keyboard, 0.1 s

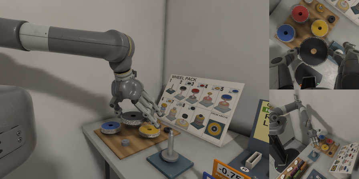R -4 230 568, 17 92 36, 93 -3 -37, 91, tips 0 -59 176, 30 101 174, 0 55 178, -30 105 172. Base. Camera 374, 0 21 98, 100 -1 0

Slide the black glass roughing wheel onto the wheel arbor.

> d18 r9 s11 x14 index 0 -2 1 ring 0 -1 1
